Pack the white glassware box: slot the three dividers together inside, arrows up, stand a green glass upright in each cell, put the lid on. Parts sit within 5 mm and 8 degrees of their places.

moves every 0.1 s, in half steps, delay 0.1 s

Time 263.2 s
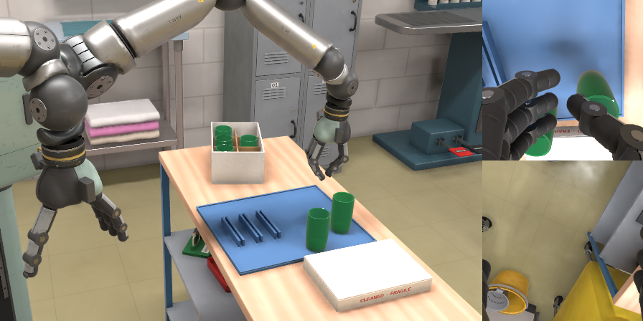C527 R441636435500600501565499576126t500425645i523574647m500574647r477574647e381545393 L560672576491600498598509516007t500513645i523488646m500488647r477488646e494561571

L517520470500500500500
L505514488
hold
hold
hold
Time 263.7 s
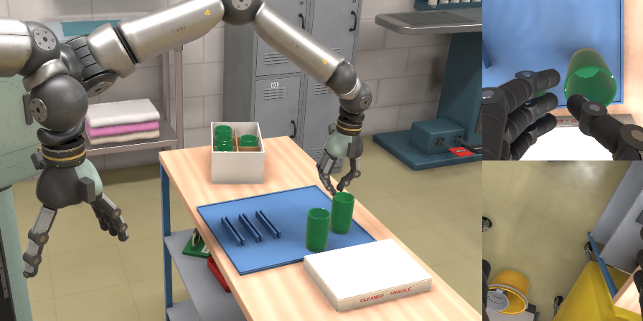C527 R441636435500600501565499576126t500425645i523574647m500574647r477574647e381545393 L565677569490600498598510516007t500513645i523488646m500488647r477488646e499566565

hold
L498508501t500504500i500496500m500497500r500496500
L498520501m500496500
L496530499
L498530499500500500500
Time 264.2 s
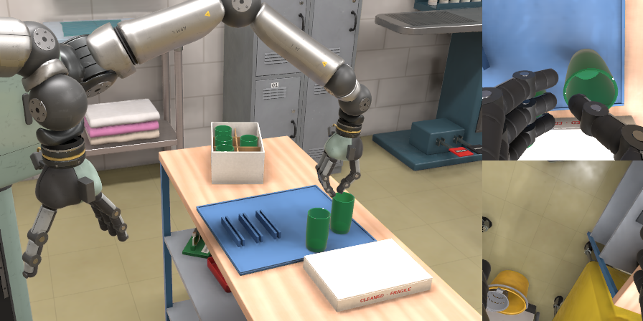C527 R441636435500600501565499576126t500425645i523574647m500574647r477574647e381545393 L565679569490600498598510516011t500515645i523486646m500486647r477486646e499568565

L496524501
L498512501
L498504501
hold
hold
